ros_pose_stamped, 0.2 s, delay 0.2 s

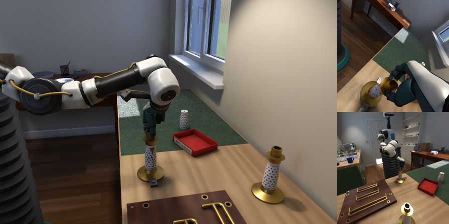R 546 -366 165, 0 0 -100, 23 97 0, 26, tips 14 26 124, 24 67 125, 6 67 126, -11 43 56, -22 42 51. Base. Camera 243 -1007 526, 47 80 -37, 87 -49 2
pose: {position: {x: 0.5464, y: -0.3663, z: 0.1645}, orientation: {x: -0.117, y: -0.993, z: -0.001, w: 0.002}}
gripper: {position: 0.0255}
thumb: {thumb_x: 0.0144, thumb_y: 0.0264, thumb_z: 0.1239}
index: {index_x: 0.0240, index_y: 0.0671, index_z: 0.1253}
middle: {middle_x: 0.0064, middle_y: 0.0669, middle_z: 0.1255}
ring: {ring_x: -0.0105, ring_y: 0.0426, ring_z: 0.0558}
little: {little_x: -0.0220, little_y: 0.0418, little_z: 0.0512}
base: {forward: 0.0000, left: 0.0000, turn_left: 0.000}

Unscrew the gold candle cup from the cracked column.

pose: {position: {x: 0.5440, y: -0.3663, z: 0.1647}, orientation: {x: -0.485, y: -0.874, z: 0.000, w: 0.004}}
gripper: {position: 0.0306}
thumb: {thumb_x: 0.0146, thumb_y: 0.0240, thumb_z: 0.1239}
index: {index_x: 0.0238, index_y: 0.0699, index_z: 0.1251}
middle: {middle_x: 0.0064, middle_y: 0.0695, middle_z: 0.1254}
ring: {ring_x: -0.0103, ring_y: 0.0423, ring_z: 0.0559}
little: {little_x: -0.0216, little_y: 0.0417, little_z: 0.0513}
base: {forward: 0.0000, left: -0.0001, turn_left: 0.000}
